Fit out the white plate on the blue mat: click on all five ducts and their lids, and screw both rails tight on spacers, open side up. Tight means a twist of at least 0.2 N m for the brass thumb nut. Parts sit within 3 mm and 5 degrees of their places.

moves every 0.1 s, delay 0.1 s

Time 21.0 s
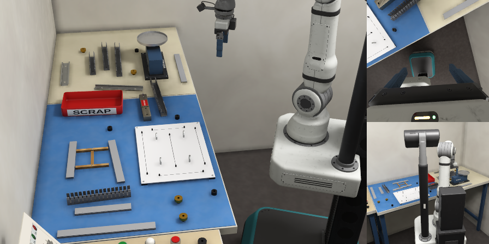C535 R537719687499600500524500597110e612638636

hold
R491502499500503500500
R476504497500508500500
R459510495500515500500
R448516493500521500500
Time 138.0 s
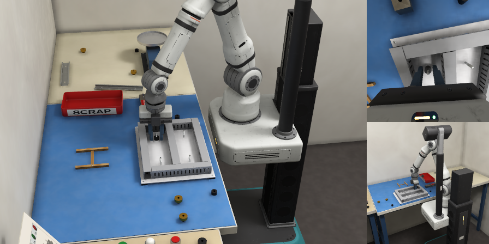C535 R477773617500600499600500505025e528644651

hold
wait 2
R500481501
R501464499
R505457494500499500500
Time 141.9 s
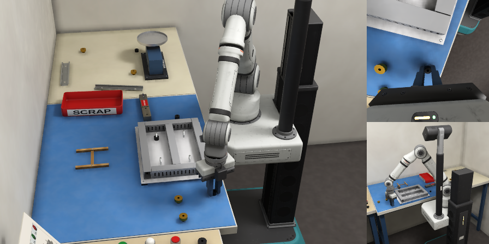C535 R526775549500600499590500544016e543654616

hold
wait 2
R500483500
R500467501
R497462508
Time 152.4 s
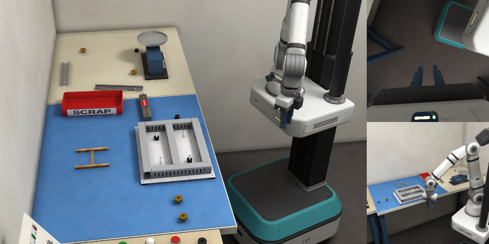C535 R587757618500600499567501574026e602640689

B516504400
B513504418
B509502442
R501500500500499500500
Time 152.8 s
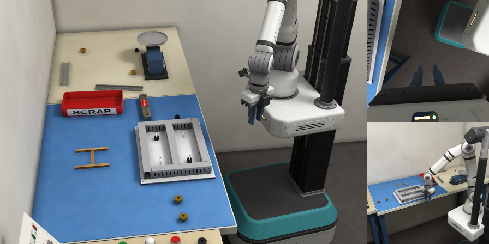C535 R563757623500600499581501559026e591640690

hold
R502500499
hold
hold
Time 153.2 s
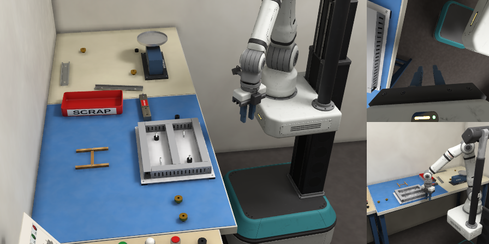C535 R558757625500600499583501556026e589640691

R501500500
hold
hold
R490489505 B500500500
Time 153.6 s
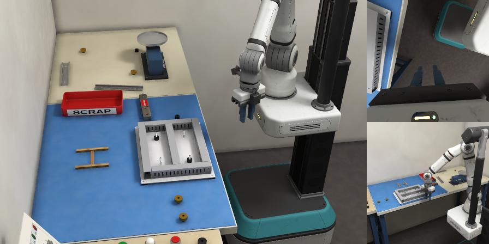C535 R557757625500600499583501555026e589640691

R477480511500500500508
R460481519500499500500
R447489524
R440497527500499500500
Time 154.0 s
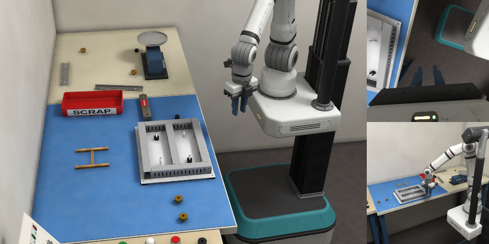C535 R548751630500600499583501556028e588640695

R439502528
R439507528501498500500
R440511528
R441516527500499501500
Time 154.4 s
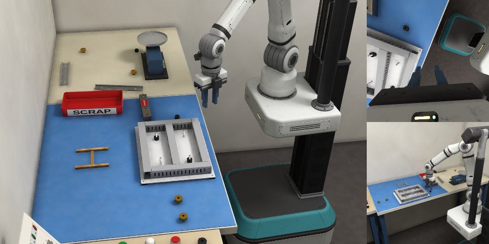C535 R522751641500600499582500557034e579641694

R444521526500499501500
R456528520
R470532513500499501500
R486527506
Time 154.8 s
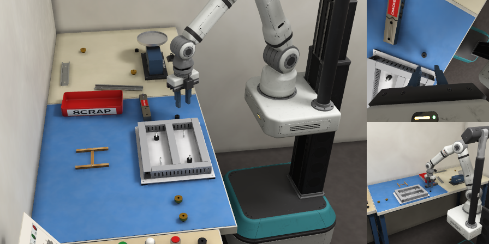C535 R499760651500600499581500558034e563647691

R496519502
R500510500
R500504500
R500501500
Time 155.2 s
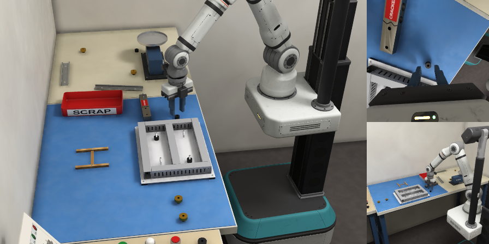C535 R496769653500600499581501559034e557650689

hold
hold
hold
R500503501
R500506501
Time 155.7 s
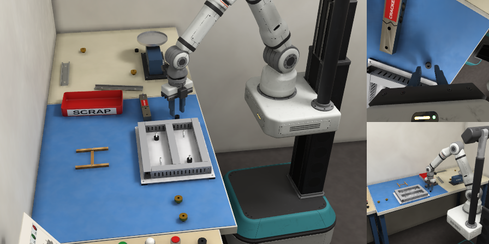C535 R495769653499600499581501559034e557650688

R501509501
R501511501500500500489
R500510501
R500507500
